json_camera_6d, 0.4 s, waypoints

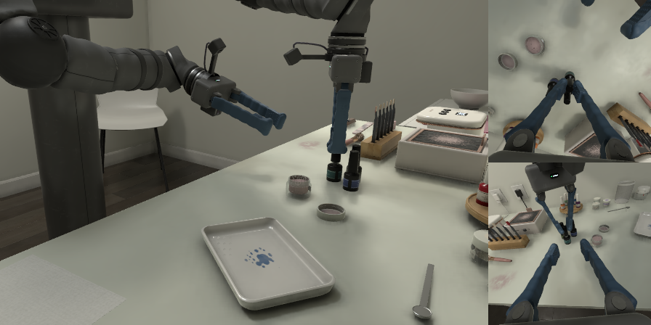R 52 -79 781, 81 49 -32, -48 26 -84, 46. L 172 -34 743, -2 95 31, 15 -30 94, 12. Camera 264, 2 -95 -31
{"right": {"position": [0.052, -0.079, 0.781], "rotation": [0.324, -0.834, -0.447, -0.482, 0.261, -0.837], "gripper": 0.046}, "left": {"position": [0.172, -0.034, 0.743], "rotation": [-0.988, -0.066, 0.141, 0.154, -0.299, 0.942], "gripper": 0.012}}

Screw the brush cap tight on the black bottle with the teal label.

{"right": {"position": [0.052, -0.079, 0.781], "rotation": [0.324, -0.834, -0.447, -0.482, 0.261, -0.837], "gripper": 0.046}, "left": {"position": [0.172, -0.024, 0.746], "rotation": [-0.964, -0.100, 0.246, 0.265, -0.289, 0.920], "gripper": 0.000}}
